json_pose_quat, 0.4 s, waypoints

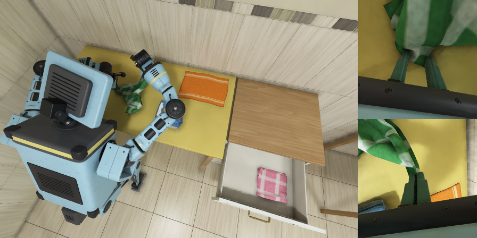R 620 -177 996, 35 9 -93, 94 -2 35, 2. L 532 72 839, -1 0 -100, -92 -39 1, 30. Base. Camera 5 -551 1787, 41 13 -90, 28 -96 -1
{"right": {"position": [0.620, -0.177, 0.996], "rotation": [0.091, 0.696, 0.694, 0.158], "gripper": 0.002}, "left": {"position": [0.532, 0.072, 0.839], "rotation": [0.004, 0.833, -0.553, -0.006], "gripper": 0.030}, "base": [0.000, 0.000, 0.000]}

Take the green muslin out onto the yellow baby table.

{"right": {"position": [0.620, -0.177, 0.995], "rotation": [0.091, 0.697, 0.694, 0.157], "gripper": 0.004}, "left": {"position": [0.531, 0.072, 0.831], "rotation": [0.003, 0.833, -0.553, -0.005], "gripper": 0.027}}
